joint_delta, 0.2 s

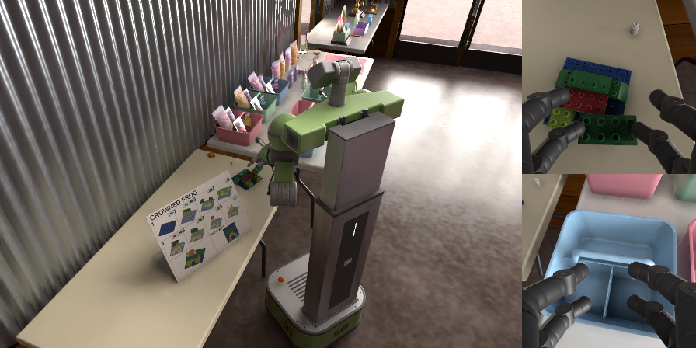R joints 38 -1 81 44 104 -147 87, 541 -353 225, 45 47 -76, 72 -69 0, 36, tips 18 -26 147, 18 26 147, -18 26 147, -18 -26 147. L joints -35 -45 85 75 108 118 -75, 464 89 106, 52 28 -80, 48 -88 0, 75, tips 18 46 147, 18 -45 147, -18 -32 147, -18 31 147. Torso joints 590. Base. Camera -924 959 1279, 67 -43 -60, -54 -84 1

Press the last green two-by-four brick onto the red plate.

R500500500501499500500501t500500500i500500500m500500500r500500500 L555464484560573433451501t500499500i500500500m500516496r500484496 B500500500
